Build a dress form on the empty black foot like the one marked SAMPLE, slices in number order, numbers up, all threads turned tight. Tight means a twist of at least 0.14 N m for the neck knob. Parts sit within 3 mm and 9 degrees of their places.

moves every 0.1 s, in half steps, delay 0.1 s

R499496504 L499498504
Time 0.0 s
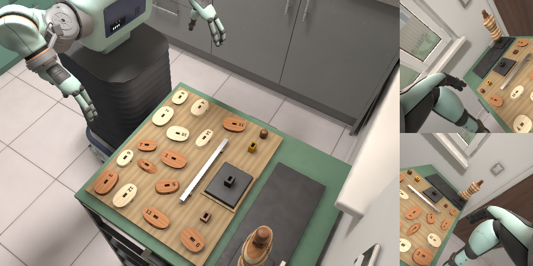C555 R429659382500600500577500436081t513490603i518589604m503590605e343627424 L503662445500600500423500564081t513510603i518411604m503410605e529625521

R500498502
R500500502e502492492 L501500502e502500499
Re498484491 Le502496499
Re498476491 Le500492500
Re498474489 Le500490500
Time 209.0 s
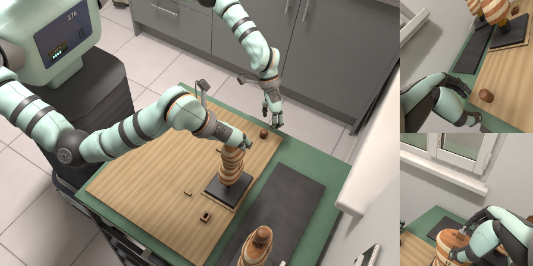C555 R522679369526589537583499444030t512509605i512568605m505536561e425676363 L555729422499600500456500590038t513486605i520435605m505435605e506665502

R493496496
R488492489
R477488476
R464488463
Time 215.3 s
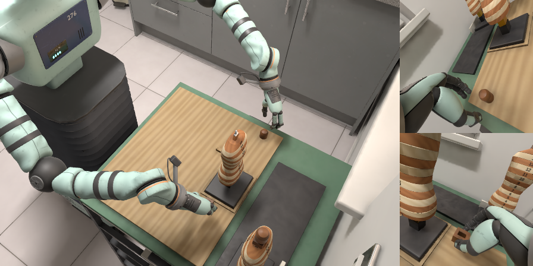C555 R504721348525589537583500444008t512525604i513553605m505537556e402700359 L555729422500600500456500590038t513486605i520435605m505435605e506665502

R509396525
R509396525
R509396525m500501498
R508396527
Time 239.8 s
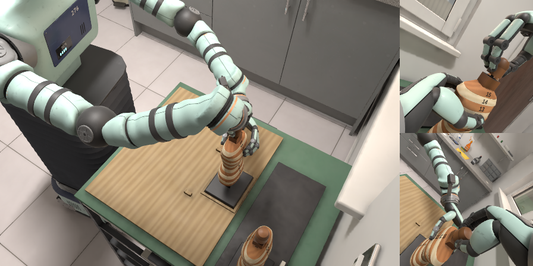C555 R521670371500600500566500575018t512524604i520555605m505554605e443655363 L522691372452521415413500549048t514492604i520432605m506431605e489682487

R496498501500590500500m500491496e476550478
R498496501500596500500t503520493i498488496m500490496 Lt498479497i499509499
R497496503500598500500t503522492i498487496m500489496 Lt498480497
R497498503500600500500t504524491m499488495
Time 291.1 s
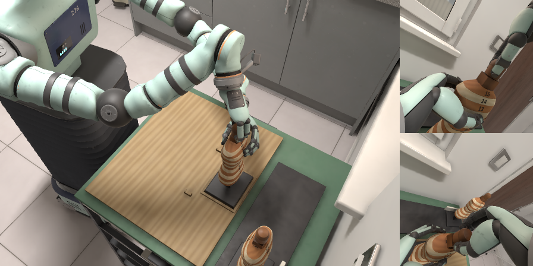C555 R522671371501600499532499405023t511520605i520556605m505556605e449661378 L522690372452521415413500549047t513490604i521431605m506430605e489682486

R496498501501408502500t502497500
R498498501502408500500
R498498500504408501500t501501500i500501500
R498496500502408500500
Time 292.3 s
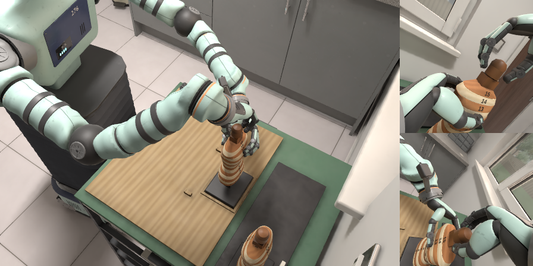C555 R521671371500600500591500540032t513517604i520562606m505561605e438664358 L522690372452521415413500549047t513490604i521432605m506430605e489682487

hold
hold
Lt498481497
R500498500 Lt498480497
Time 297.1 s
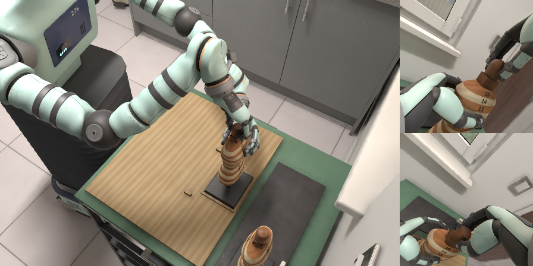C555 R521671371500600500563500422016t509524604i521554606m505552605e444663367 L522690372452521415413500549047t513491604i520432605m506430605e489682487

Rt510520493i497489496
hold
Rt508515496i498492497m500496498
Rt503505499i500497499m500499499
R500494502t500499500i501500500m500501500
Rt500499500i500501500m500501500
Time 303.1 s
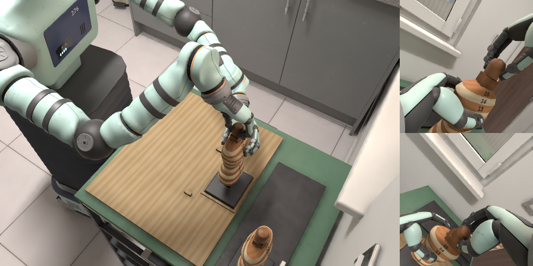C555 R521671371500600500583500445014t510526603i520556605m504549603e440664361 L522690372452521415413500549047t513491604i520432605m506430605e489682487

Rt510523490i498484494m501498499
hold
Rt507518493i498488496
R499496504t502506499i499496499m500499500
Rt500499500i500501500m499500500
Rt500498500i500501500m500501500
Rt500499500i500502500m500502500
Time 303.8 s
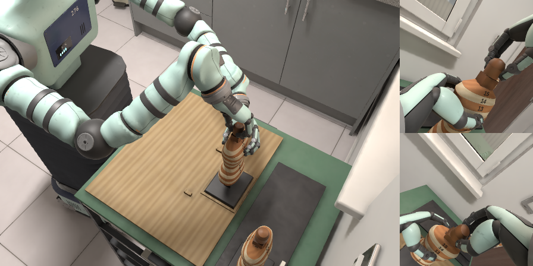C555 R521671371500600500583500444015t511525604i520557605m505548603e441663361 L522690372452521415413500549047t513490604i520432605m506430605e489682487

Rt501498500i500502500m500503500
Rt501494500i500505500m500509501
Rt502487500i500510500m500518502
Rt503487500i500508500m501519501
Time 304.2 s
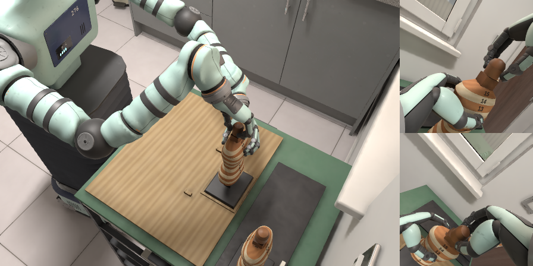C555 R521671371500600500583500444021t511522604i520559605m504552603e441663361 L522690372452521415413500549047t513491604i520432605m506430605e489682487

Rt502492500i500504500m501511501 Lt498483498
Rt501498501m501503501
hold
hold
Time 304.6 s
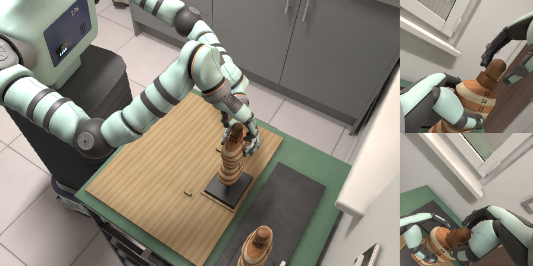C555 R521671371500600500583500444044t513510604i520567605m505568605e441663361 L522690372452521415413500549047t513491604i520432605m506430605e489682487

Rm500499500
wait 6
R498498501500502500500t500506500i500494500m500494500
R497498503t500511500i500489500m500489500
Rt500512500i500488500m500488500
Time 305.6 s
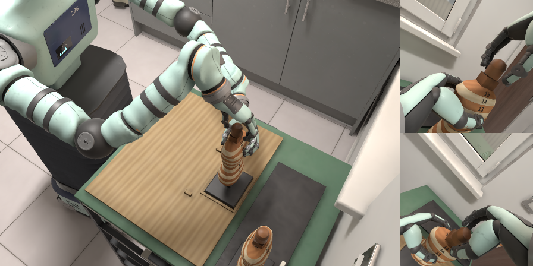C555 R521671371500600500582500443041t513512605i520565605m506566605e441663361 L522690372452521415413500549047t513491604i520432605m506430605e489682487

R498498501500502500500t500509500
Rt500509498i499496499m500496499
R498496500500502500500t502520493i498491497m499492496
Rt503531486i498485494m499487493
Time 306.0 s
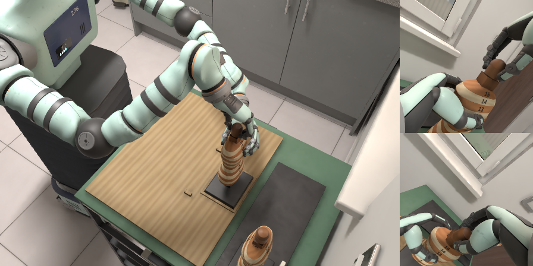C555 R521671371500600500582500442021t513522605i520555606m506555605e441663362 L522690372452521415413500549047t513491604i520432605m506430605e489682487

R498496501500502500500t503528488i498486495m499488495
Rt502520492i499489496m500492497
R498496501500502500500
hold
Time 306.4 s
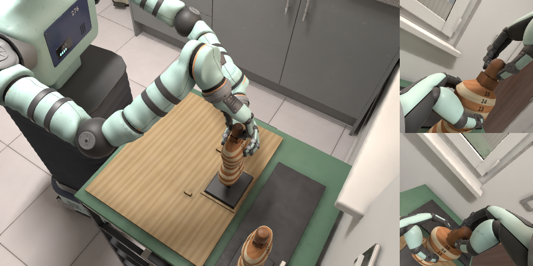C555 R521671371500600500581500441018t512525604i520555605m505554604e441663362 L522690372452521415413500549047t514491604i520432605m506430605e489682486

R498496501500502500500t503520493
hold
hold
R498496501500510500500
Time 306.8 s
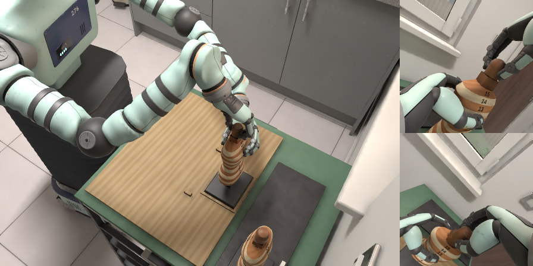C555 R521671371500600500580500440018t512524604i521555605m505554604e441663362 L522690372452521415413500549047t514491604i520432605m506430605e489682486

R498496501500520500500
R498496501498522500500
R498496501498524500500
R498496501500524500500t505522492i498489497
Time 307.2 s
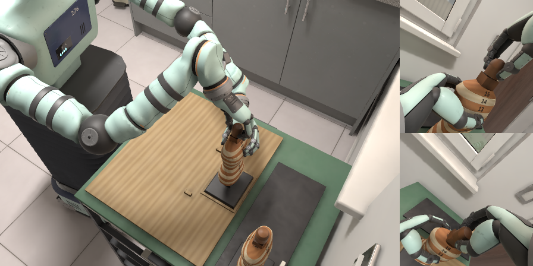C555 R521671371500600500573500431018t511524604i521554605m505554604e442663364 L522690372452521415413500549047t513491604i520432605m506430605e489682487

R498496501500522500500t507526490i497488496m499490495
R496496499500524500500t508528488i497486496m499488495
R496496501500524500500t509530487i497486495m499487494
R498496501500524500500t510529487
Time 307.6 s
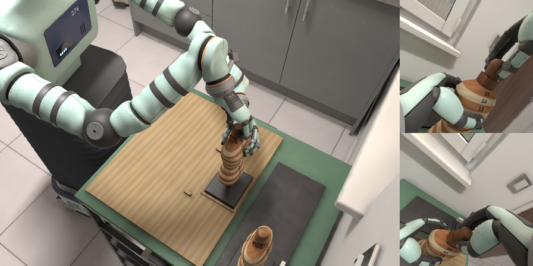C555 R521671371500600500559500419017t509524604i520554605m505554604e445662368 L522690372452521415413500549047t513491604i520432605m506430605e489682486

R498496501500524500500
R496496501500524500500t511527488i498487495m500489495
R496496501500524500500
R498496501500524500500t513525490m500490496
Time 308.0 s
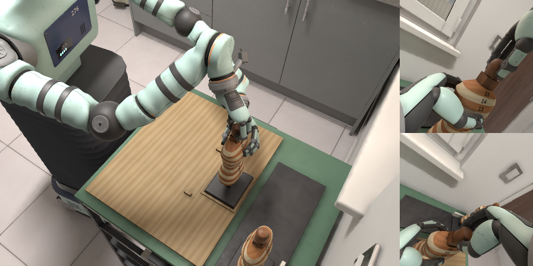C555 R521671371500600500544500410016t507525603i520553605m505553604e447661372 L522690372452521415413500549047t513491604i520432605m506430605e489682486

R498494501500522500500t514524490i497488495m500491496
R496496501498514501500t514523491
R496496501t515523491i496489496m500492497
R496494501500502500500t516522491 Lt497482497
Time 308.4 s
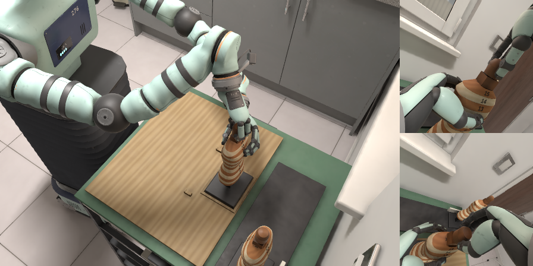C555 R521671371500600500531500405015t507525603i521553604m505553604e449660377 L522690372452521415413500549047t514491604i520432605m506430605e489682486

Rm500493497
Rt513522491m500496498
R497496503i499486495m500499499 Lt497482497i499512499m500514497
Rt507512496i499492498m499500500 Lt497481497i499513499m500515497
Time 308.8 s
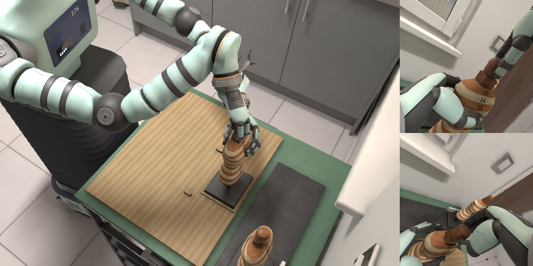C555 R521671371500600499530500405014t511525603i519555605m505548602e449660377 L523690372452521415413500549047t514489604i520430605m506429605e489682487

R497494503t500501500i500499500m500500501
Rt500499500i499501500m500501500
Rt500499500i500501500m501502500
Rt501498500i500502500m500503500
Rt502498500i500503500m500503500 Lt497482497i498512499m499513497
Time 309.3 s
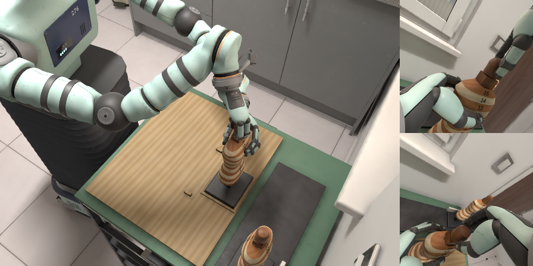C555 R521671371500600499530500404017t510523604i519556605m505549602e449659377 L523691372452521415413500549047t514489604i521431605m507429605e489682487

Rt502493500i500507500m500510501
Rt503493500i500505500m501512502 Li499510499
Rt503494500m501512502
Rt501498500i501500500m500505501
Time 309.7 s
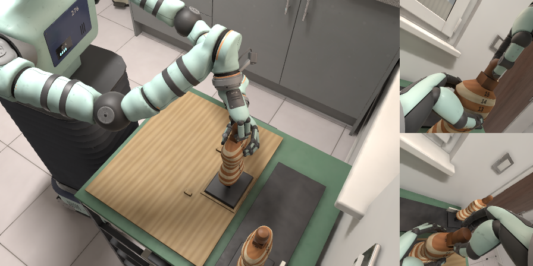C555 R522671371500600500530500405030t511517604i519562605m505558604e449659377 L522690372452521415413500549047t513491604i520432605m506430605e489682487

Rt500500501i501500500m500500501 Lt497482498i499509499m499511498
Lt497483498
R496498501
Rt500501500 Li499508499m500510498
hold
Lt498481497
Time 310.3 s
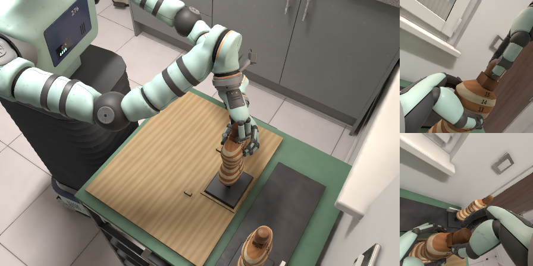C555 R522671371500600500530500405034t513516605i520562605m505562606e449659377 L522690372452521415413500549047t513491604i521432605m507431605e489682487

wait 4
R494498501
hold
R494498501
hold
hold
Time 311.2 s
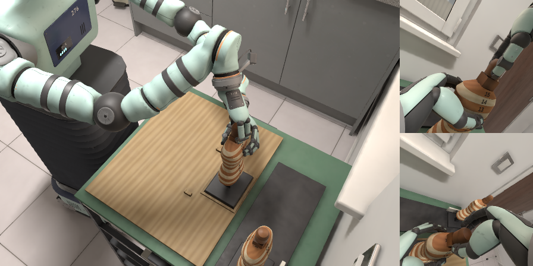C555 R521671371500600500530500405034t513516605i520562605m505562606e449660377 L522690372452521415413500549047t513491604i521432605m507431605e489682487

R496496501500480500500
R496496501500456500500
R494498499500438500500
R494496499502424500500
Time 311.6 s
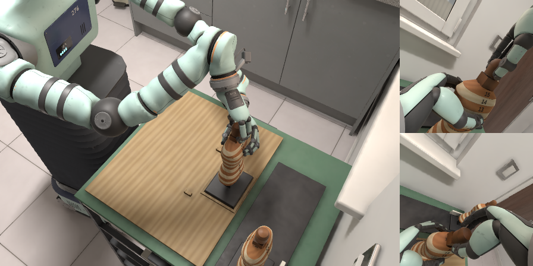C555 R521671372500600499545499411034t513516605i520562605m506562606e447661372 L522690372452521415413500549047t513491604i521432605m507431605e489682487

R496496499502418500500
R498496500502416500500
R498496500502416499500
R498496501502420499500
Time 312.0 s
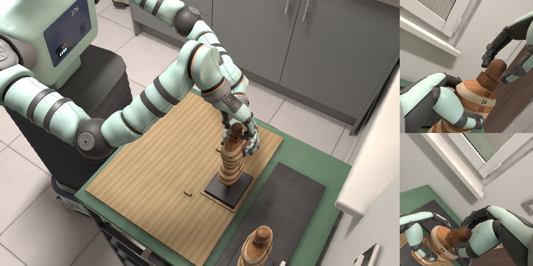C555 R521671371499600499588500452034t513516605i520562605m506562606e440664361 L522690372452521415413500549047t513491604i521432605m507431605e489682487

R498496500500432498500
R498496500500448498500
R498498501502472500500
hold
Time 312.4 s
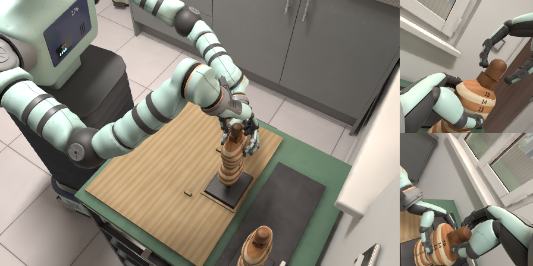C555 R521671371501600499600499502034t513516605i520562605m506562606e437666356 L522690372452521415413500549047t513491604i521432605m507431605e489682487

R500496502
hold
Rt500503500i500497500m500497500
Rt500509500i500492500m500491500
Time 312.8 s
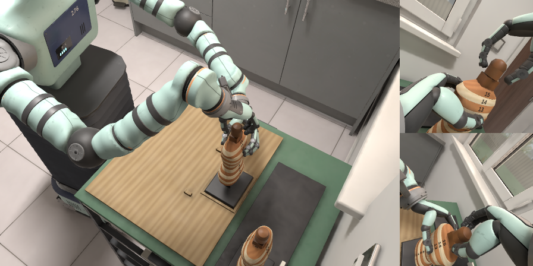C555 R521671371500600500600500506034t513516605i520562605m506562606e437665356 L522690372452521415413500549047t513491604i521432605m507431605e489682487

R500498500t500505500i500495500m500496500
R500498500500502500500t501510498i499496499m500495498 Lt499481497i498508499
Rt502521493i498490497m499490496
R498496501500502500500t503531487i498484495m499485494
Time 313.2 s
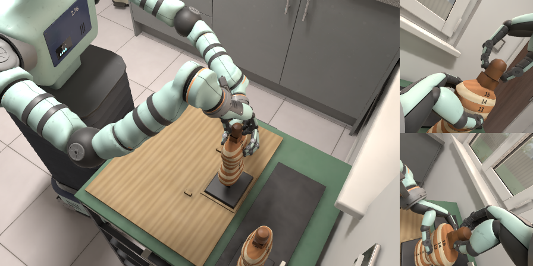C555 R521671371500600500600500505021t513523604i520557605m505556605e437665357 L522691372452521415413500549047t513491604i520432605m507430605e489682487

R498496501t503530487i498483495m499486494
R498496501500502500500m500486494
hold
Rt504530486
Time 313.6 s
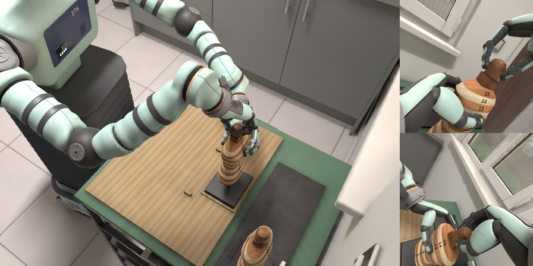C555 R521671371500600500600500503017t512525604i520555605m505554604e437665357 L522690372452521415413500549047t514491604i520432605m506430605e489682487

hold
Rt504529487
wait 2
Rt504527488m499487494
R500496502
R501496502i498485495
Rt503526489
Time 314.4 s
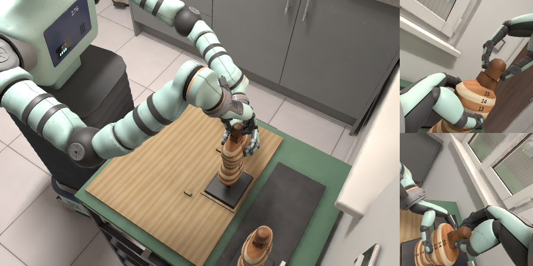C555 R522671371500600500600500503017t513525604i520556605m505554605e437665357 L522690372452521415413500549047t514491604i520432605m506430605e489682487

hold
Ri497486495
hold
R498496501500506500500
R498496501500516500500
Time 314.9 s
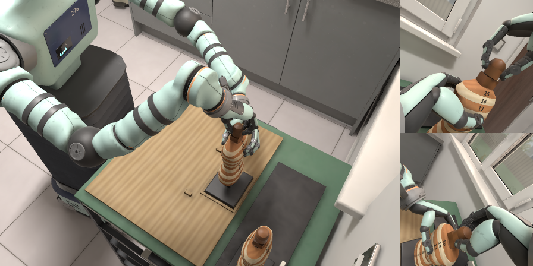C555 R522671371500600500600500503017t512525604i521555605m505554605e437665357 L522691372452521415413500549047t514490604i520432605m506430605e489682487

R498496501498522500500
R498496501498522500500
R500496502500524500500
R500496502500524500500t506523491i497488496m499489495
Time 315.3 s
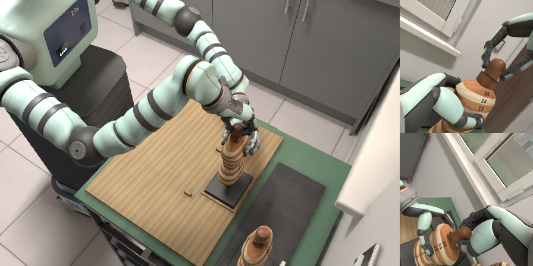C555 R522671371500600500599500487017t510525604i521555605m506554605e437665357 L522691372452521415413500549047t514490604i520432605m506430605e489682487

R498496501500524500500t508524490m499488495
R498496501500524500500t509526490i497487496 Lt498482497i499510499m499512498
R498496501500522500500t509526489
R498496501500522500500i498487495m500487494
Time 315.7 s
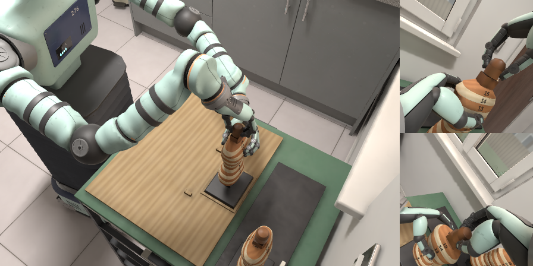C555 R522671371500600500595500469016t509525604i520555605m505553604e438664358 L522690372452521415413500549047t514490604i520432605m506430605e489682487

R498496501500524500500
R498496501500524500500
R500496502500524500500t511526490m499488495
R500496502500524500500
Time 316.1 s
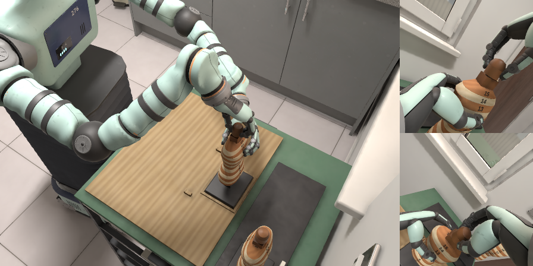C555 R522671371500600500588500453016t507525603i520554605m506554604e440664360 L522690372452521415413500549047t513491604i520432605m506430605e489682487

R498496501500518500500t514526489i498488496
hold
Rt513523490m499493496 Lt498483498m500511498
R499496504500502500500
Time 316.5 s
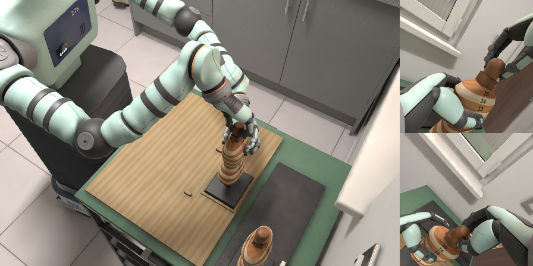C555 R522671371500600500583500444014t510526604i520555605m506550604e441663361 L522690373452521415413500549047t514490604i520432605m506430605e489682487

Rt512521491m499494497
Rt511521492m500498500
Rt506511497i499493498m500499500
Rt499500500i500499500m500501500
Rt500499500i500501500m500502500
Rt500499500i500502500m500502500
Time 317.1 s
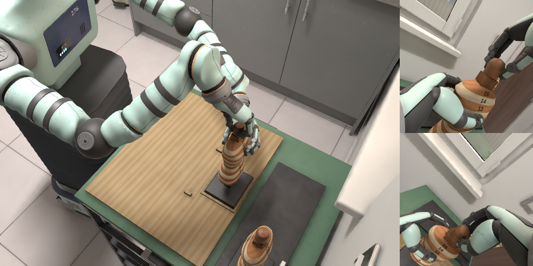C555 R522671371500600500582500443014t510526604i520556605m505548602e441663361 L522690373452521415413500549047t514491604i520432605m506430605e489682487

R499496504t501499500i500502500m500503500
Rt502498500i500503500m500504500
Rt503491500i500508500m501512502
Rt504487500i500510500m501518502 Lt497482497m499511498
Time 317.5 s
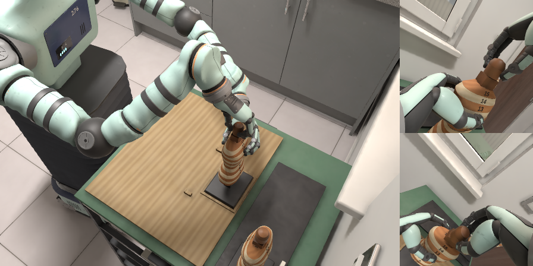C555 R522671371500600500582500443020t509523604i521558605m504551602e441663361 L522690372452521415413500549047t513491604i520432605m506430605e489682487

Rt505487500i500507500m501517502
Rt502494500m500508501
Rt500499500m500501500
Rt499502500m500498500
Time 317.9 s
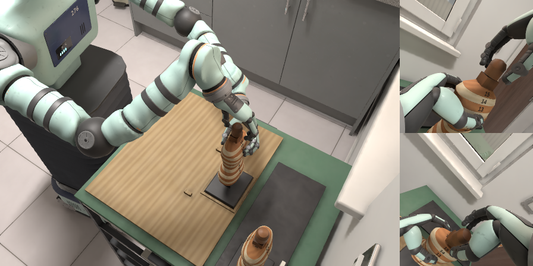C555 R522671371500600500582500443045t514510604i521567605m505569605e441663362 L522690372452521415413500549047t513491604i520432605m506430605e489682487

hold
R498498501
hold
Li499508500m500510498
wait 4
R496498499t500505500i499494500m500495500
R494498499t500511500i499489500m500490500
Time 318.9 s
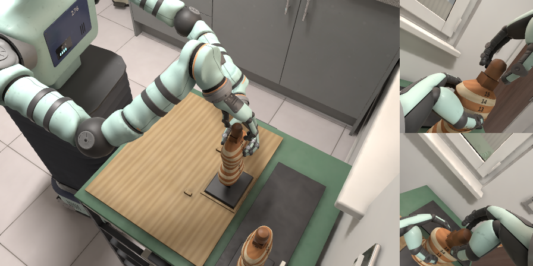C555 R522671371500600500583500444042t513512604i521567605m505567605e441663362 L522690372452521415413500549047t513491604i520432606m506430605e489682487

R496498501500502500500t500512500i500488500m500489500
Rt500511500i500489500m500489500
R498496501500502500500t500505500i500495500m500496500
Rt500497500i499500500m500496500
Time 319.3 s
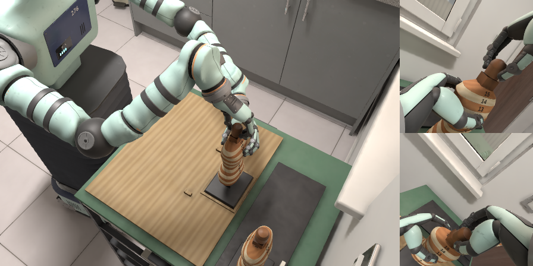C555 R521671371500600500582500443021t513522605i520555606m505555605e441663361 L522690372452521415413500549047t513491604i520432606m506430605e489682487

R498498500500502500500t501510497i499493498m500496498
Rt502523492i498487496m499491496
R498496501500502500500t503529489i498485495m499489495
Rt503523492i498489496m500492497
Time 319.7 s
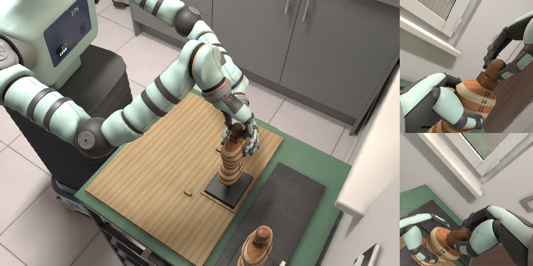C555 R521671371500600500581500442018t512523604i520554605m505553604e441663362 L522691372452521415413500549047t513491604i520432606m506430605e489682487

R498496501500502500500t503523492i498487496m500491497
Rt503522492m500491496
hold
hold
R498496501500510500500t503521493i498488496m500491497
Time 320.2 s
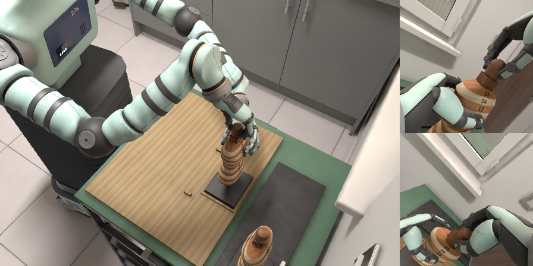C555 R521671371500600500581500441018t512523604i520553606m505553605e441663362 L522690372452521415413500549047t513491604i520432606m506430605e489682486

R498496501500520500500t503520493m500492497
R498496501500524500500i498489496
R498496501500524500500
R496496501498524500500t506521493m500491496
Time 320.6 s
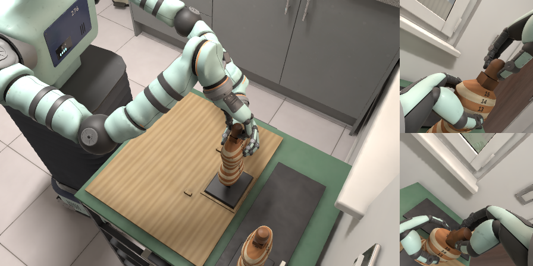C555 R521671371500600500573500431018t510523604i521553606m505554605e443662364 L522690372452521415413500549047t513491604i520432606m506430605e489682486

R496496501498524501500
R498496501500522502500
R498496501500522500500
R498496501500524500500
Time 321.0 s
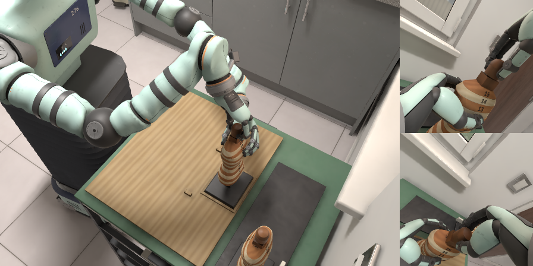C555 R521671371500600500559500420017t509523604i521553605m506554605e445661368 L522690372452521415413500549047t513491604i520432606m506430605e489682486

R498496501500524500500t510521493i497489496m499490496
R496496501500524500500
R496496501500524500500 Lt498483498m499510498
R498496501500524500500
